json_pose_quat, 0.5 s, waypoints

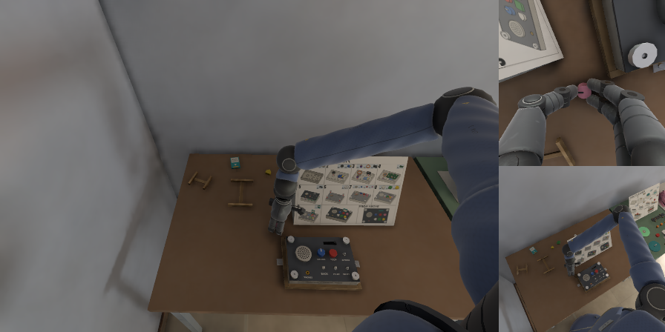R 586 -253 26, 0 0 -100, -80 61 0, 14, tips 0 -18 176, 15 18 178, -15 19 177. Base. Camera 134 -26 922, 66 -15 -74, -23 -97 0
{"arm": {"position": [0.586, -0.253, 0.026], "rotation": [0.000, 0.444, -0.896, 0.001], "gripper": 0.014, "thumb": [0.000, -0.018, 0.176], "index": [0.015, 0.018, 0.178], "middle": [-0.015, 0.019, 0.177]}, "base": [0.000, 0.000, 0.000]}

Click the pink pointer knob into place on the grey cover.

{"arm": {"position": [0.585, -0.253, 0.050], "rotation": [-0.003, 0.444, -0.896, -0.002], "gripper": 0.000, "thumb": [0.000, -0.003, 0.169], "index": [0.015, 0.005, 0.173], "middle": [-0.015, 0.007, 0.173]}}
